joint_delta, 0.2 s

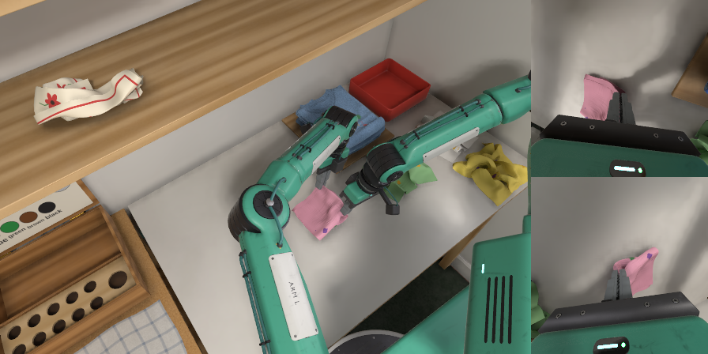R joints 117 45 -123 127 93 -50 75, 479 -132 51, 15 31 -94, -7 95 30, 2. L joints 101 -13 -110 59 110 -95 -106, 587 -127 50, -10 29 -95, 8 -95 -30, 3. Torso joints 474. Base. Camera 134 279 938, 52 -26 -81, -53 -84 -7

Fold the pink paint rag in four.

R542463516495537444516499 L528544523548521528502497 B500500500
